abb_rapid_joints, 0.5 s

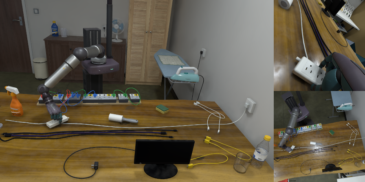R joints 42 80 -36 63 -93 -67 55, 443 -453 785, 0 0 -100, 94 35 0, 29, tips 15 15 125, 15 74 125, 6 44 63, -10 41 57, -21 41 52. Torso joints 735. Base. Camera 1751 -647 1647, -76 48 -43, 51 86 7
MoveAbsJ [42.5,79.8,-36.0,62.6,-93.2,-67.5,54.6], vmax, fine, tool0;
g_MoveTo 29.1;
Set_thumb [15.0,15.1,124.5];
Set_index [14.9,74.2,125.3];
Set_middle [6.3,44.2,63.4];
Set_ring [-9.6,41.0,57.3];
Set_little [-21.4,41.0,51.9];
Set_torso [735.2];
Set_base [0.0,0.0,0.0];

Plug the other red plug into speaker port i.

MoveAbsJ [49.1,83.1,-39.7,50.3,-106.4,-86.6,38.7], vmax, fine, tool0;
g_MoveTo 14.3;
Set_thumb [16.2,36.6,120.6];
Set_index [17.3,53.5,120.5];
Set_middle [6.3,44.9,62.2];
Set_ring [-10.4,41.7,56.7];
Set_little [-21.1,40.8,51.9];
